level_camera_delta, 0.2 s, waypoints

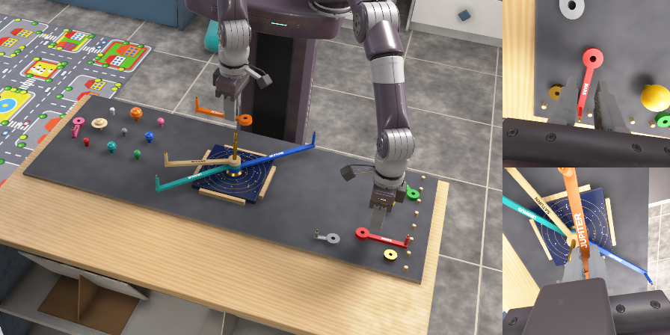R -4 975 1288, 0 100 1, 37 0 93, 11. L 339 1075 1039, 0 100 0, 28 0 96, 25. Base. Camera 1156, 3 67 75, 100 -5 0

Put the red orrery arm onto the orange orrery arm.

R483504481500500500489 L511525501501500500500 B500500500
